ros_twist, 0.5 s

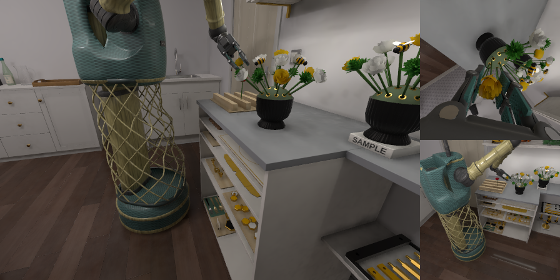R 653 -202 1120, 55 -56 -62, 75 0 67, 33. Base. Camera 723 -1100 1146, -21 89 -40, 97 22 -1

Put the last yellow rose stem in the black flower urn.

twist: {linear: {x: 0.006, y: -0.014, z: 0.001}, angular: {x: -0.01, y: -0.02, z: 0.00}}
gripper: {position: 0.032}
cmd_vel: {linear: {x: 0.000, y: 0.000}, angular: {z: 0.000}}
